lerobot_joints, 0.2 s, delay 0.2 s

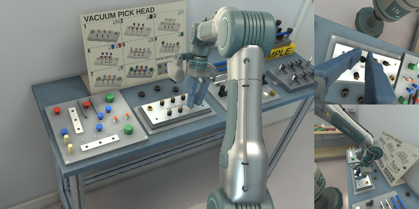R joints 26 37 90 3 76 -26, 488 -214 48, -33 22 -92, 6 98 21, 15. Torso joints 104. Camera -151 403 824, 60 -44 -67, -51 -86 11
{"j1.pos": 26.5, "j2.pos": 36.8, "j3.pos": 89.7, "j4.pos": 2.9, "j5.pos": 76.5, "j6.pos": -26.2, "grip.pos": 16, "t1.pos": 104.3}

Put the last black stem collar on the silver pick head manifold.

{"j1.pos": 26.5, "j2.pos": 37.2, "j3.pos": 89.9, "j4.pos": 2.9, "j5.pos": 75.9, "j6.pos": -26.3, "grip.pos": 12, "t1.pos": 104.3}
